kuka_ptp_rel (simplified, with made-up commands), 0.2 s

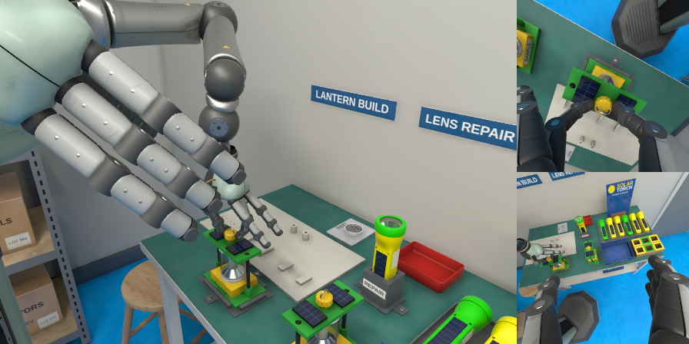R joints 116 78 -79 142 -69 11 -142, 457 -205 484, 53 43 -73, 60 -80 -3, 126, tips 0 -75 145, 23 74 147, 0 74 147, -23 74 147. L joints 90 46 -110 125 -72 -13 145, 404 197 154, 4 -2 -100, -92 38 -4, 23, tips 0 22 145, 23 -100 132, 0 -19 147, -23 -102 129. Torso joints 842. Base. Camera 569 -464 587, -14 90 -41, 99 14 -2

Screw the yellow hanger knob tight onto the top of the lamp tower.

R: PTP_REL {A1 -0.10, A2 0.09, A3 -0.06, A4 0.08, A5 0.09, A6 -0.12, A7 -0.05}
L: PTP_REL {A1 1.48, A2 0.29, A3 -2.02, A4 -0.37, A5 2.07, A6 1.34, A7 -25.93}
L: GRIP(5.6)
L: SET_thumb({thumb_x 0.0, thumb_y -15.5, thumb_z -8.4})
L: SET_index({index_x 0.0, index_y 5.7, index_z 5.6})
L: SET_middle({middle_x 0.0, middle_y 21.5, middle_z -14.5})
L: SET_ring({ring_x 0.0, ring_y 3.6, ring_z 3.1})
SET_torso({t1 0.9})
